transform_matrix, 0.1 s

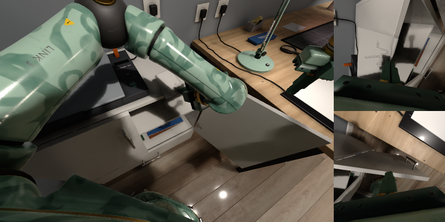R 607 -283 871, -1 0 -100, -8 -100 0, 0. L 563 58 803, 52 56 -64, -43 -48 -77, 2. Camera 235 21 1150, 53 16 -83, 30 -95 0
right matrix: 0.997 -0.080 -0.008 0.607 -0.081 -0.997 -0.004 -0.283 -0.008 0.005 -1.000 0.871; gripper: 0.000
left matrix: 0.734 -0.434 0.523 0.563 -0.679 -0.475 0.560 0.058 0.006 -0.766 -0.643 0.803; gripper: 0.002

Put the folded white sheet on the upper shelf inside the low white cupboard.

right matrix: 0.997 -0.080 -0.008 0.607 -0.080 -0.997 -0.004 -0.283 -0.008 0.005 -1.000 0.872
left matrix: 0.736 -0.437 0.517 0.571 -0.677 -0.477 0.561 0.067 0.002 -0.763 -0.647 0.822; gripper: 0.001
